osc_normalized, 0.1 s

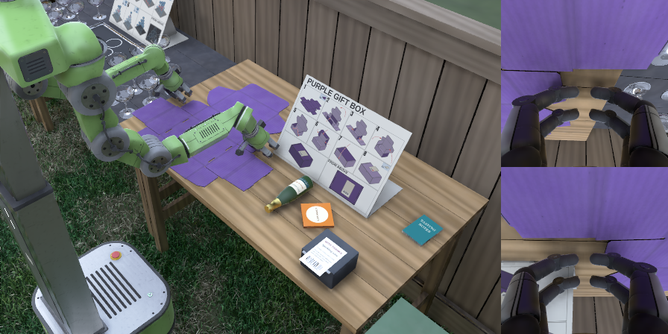R 641 -246 802, 51 4 -86, -8 100 0, 14, tips 18 -15 130, 18 15 131, -18 15 130, -18 -15 130. L 610 209 798, 42 4 -91, -9 100 0, 14, tips 18 15 130, 18 -15 131, -18 -15 131, -18 15 131. Base. Camera -324 -1244 2033, 48 54 -69, 74 -67 0

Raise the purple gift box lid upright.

[-0.013, -0.002, -0.034, 0.000, 0.000, 0.000, 0.78, 0.000, 0.000, 0.000, 0.000, 0.000, 0.000, 0.000, 0.000, 0.000, 0.000, 0.000, 0.000, -0.018, 0.002, -0.026, 0.000, 0.000, 0.000, 0.77, 0.000, 0.000, 0.000, 0.000, 0.000, 0.000, 0.000, 0.000, 0.000, 0.000, 0.000, 0.000, 0.000, 0.000, 0.000]
